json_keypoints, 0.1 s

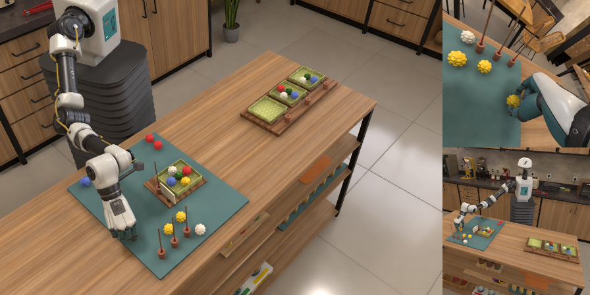R 533 -663 29, 1 0 -100, 78 -63 0, 15, tips 15 26 125, 15 68 126, 7 44 74, -10 40 66, -21 39 59. Base. Camera 1051 -1213 1095, -27 65 -71, 93 37 0
{"arm": {"points": [532.5, -663.5, 149.4, 519.5, -652.3, 29.3, 546.7, -674.3, 29.4], "thumb": [15.2, 25.7, 124.9], "index": [15.1, 67.6, 125.9], "middle": [6.5, 43.7, 74.2], "ring": [-10.1, 40.2, 65.9], "little": [-21.5, 39.3, 59.1]}, "base": [0.0, 0.0, 0.000]}

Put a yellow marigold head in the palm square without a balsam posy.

{"arm": {"points": [532.9, -663.3, 149.1, 525.8, -656.7, 29.1, 541.3, -669.3, 29.2], "thumb": [15.2, 32.7, 123.0], "index": [16.1, 59.7, 123.9], "middle": [6.5, 43.7, 71.2], "ring": [-10.1, 40.2, 62.8], "little": [-21.0, 39.3, 56.1]}, "base": [0.0, 0.1, 0.000]}
